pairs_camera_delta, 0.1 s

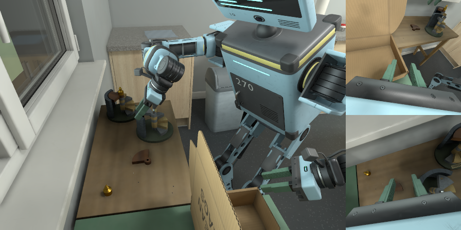R -127 -10 838, -58 69 44, -6 -57 82, 44. L 259 185 619, -76 31 58, 37 -52 77, 36. Base. Camera 639, 0 -83 -56

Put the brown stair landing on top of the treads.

R: position x=+9 y=+31 z=-2 rotation rx=+0.0 ry=+8.3 rz=+3.2 | L: position x=+0 y=+0 z=+0 | base forward=+0 left=+0 turn_left=+0.0
